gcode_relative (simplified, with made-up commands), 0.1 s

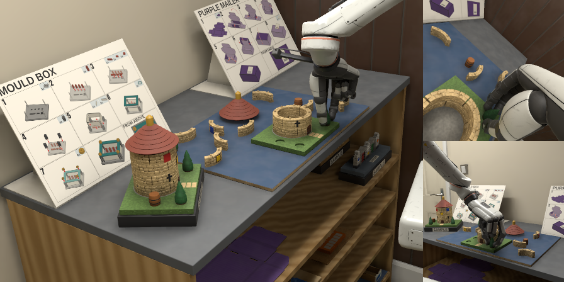R 442 -155 48, 1 -1 -100, 0 -100 1, 16, tips 21 46 177, 35 82 179, 8 85 178, -15 61 80, -31 59 73. Base. Camera 31 1316 708, 41 -80 -43, -90 -43 -6

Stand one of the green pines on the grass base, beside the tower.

G91 G1 X0.3 Y0.4 Z-1.2 A0.0 B0.0 C0.0 S1.5
M100 (thumb) 0.7 1.8 -0.1
